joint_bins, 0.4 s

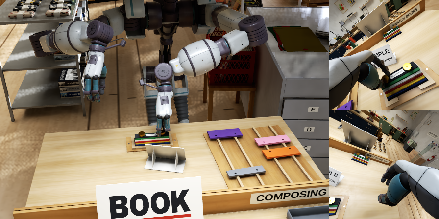R joints 95 68 -56 116 -123 94 -116, 691 -403 275, 1 0 -100, 90 -44 1, 42, tips 21 27 154, 34 89 155, 9 89 155. L joints 119 15 -109 103 54 -71 97, 704 -144 75, 0 0 -100, -100 5 0, 0, tips 6 -45 153, 39 -73 155, 9 -55 87. Torso joints 486. Base. Camera 2136 -360 1022, -85 14 -50, 17 99 -2

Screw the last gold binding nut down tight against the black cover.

128 128 128 128 128 128 128 90 128 128 128 128 128 128 128 128 128 128 128 128 128 128 128 128 30 139 136 128 117 121 128 128 128 128 128 128 128 128
